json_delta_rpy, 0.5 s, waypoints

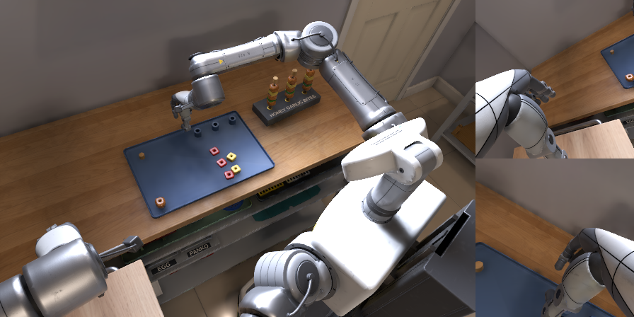R 682 55 111, 4 18 -98, 97 -23 -1, 21, tips 15 25 122, 17 76 124, 7 47 80, -11 43 71. L 360 505 324, 0 0 -100, -100 0 0, 104, tips 9 10 133, 25 -112 135, 6 -113 135, -11 -113 131. Camera 33 485 967, 39 -45 -80, -69 -72 6

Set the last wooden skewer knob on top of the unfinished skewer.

{"right": {"position": {"x": 34.5, "y": 133.1, "z": -53.6}, "rotation": {"roll": -2.0, "pitch": 0.0, "yaw": -0.6}, "thumb": {"thumb_x": 0.5, "thumb_y": -0.1, "thumb_z": 0.1}, "index": {"index_x": 0.5, "index_y": 0.0, "index_z": 0.0}, "middle": {"middle_x": 0.0, "middle_y": -0.2, "middle_z": -0.5}, "ring": {"ring_x": 0.0, "ring_y": 0.0, "ring_z": -0.2}}, "left": {"position": {"x": 0.1, "y": 0.1, "z": -0.1}, "rotation": {"roll": -0.1, "pitch": 0.0, "yaw": 0.0}}}
